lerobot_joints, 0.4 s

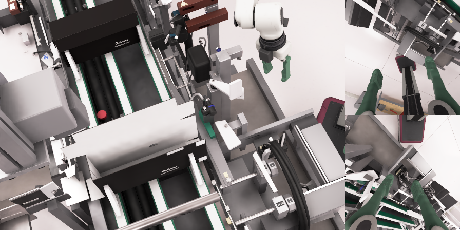R joints -8 108 110 -64 70 -150, 324 -349 222, 6 21 -98, 27 94 22, 43. L joints 102 -1 19 -158 113 -152, 526 -56 316, 0 0 -100, 0 -100 0, 100. Torso joints 841. Camera 1026 -212 1301, -38 -29 -88, -43 90 -11
{"right_j1.pos": -8.0, "right_j2.pos": 107.8, "right_j3.pos": 109.7, "right_j4.pos": -64.5, "right_j5.pos": 70.0, "right_j6.pos": -150.5, "right_grip.pos": 43, "left_j1.pos": 102.5, "left_j2.pos": -1.3, "left_j3.pos": 18.6, "left_j4.pos": -157.9, "left_j5.pos": 113.4, "left_j6.pos": -151.6, "left_grip.pos": 100, "t1.pos": 841.4}

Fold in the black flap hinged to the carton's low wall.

{"right_j1.pos": -15.1, "right_j2.pos": 110.5, "right_j3.pos": 103.7, "right_j4.pos": -52.0, "right_j5.pos": 60.8, "right_j6.pos": -149.7, "right_grip.pos": 0, "left_j1.pos": 102.6, "left_j2.pos": -1.3, "left_j3.pos": 18.3, "left_j4.pos": -157.9, "left_j5.pos": 113.2, "left_j6.pos": -151.6, "left_grip.pos": 100, "t1.pos": 841.8}
